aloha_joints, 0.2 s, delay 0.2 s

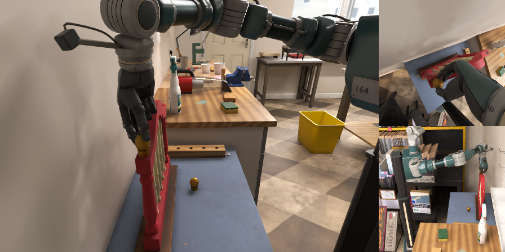R joints 104 13 -105 57 100 -95 114, 646 -26 1094, -18 42 -89, 25 -85 -46, 21, tips 13 29 124, 25 65 126, 6 65 125, -10 43 56, -22 42 51. Torso joints 745. Base. Camera 652 389 1295, -23 -88 -41, -97 25 -1
[1.816, 0.220, -1.825, 0.991, 1.741, -1.656, 1.990, 0.22, 0.013, 0.029, 0.124, 0.025, 0.065, 0.126, 0.006, 0.065, 0.125, -0.010, 0.043, 0.056, -0.022, 0.042, 0.051, 0.745, 0.000, 0.000, 0.000]

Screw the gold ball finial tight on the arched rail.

[1.818, 0.215, -1.819, 0.981, 1.750, -1.668, 1.993, 0.29, 0.014, 0.026, 0.124, 0.025, 0.069, 0.126, 0.006, 0.068, 0.125, -0.010, 0.042, 0.056, -0.021, 0.041, 0.051, 0.745, 0.000, 0.000, 0.000]
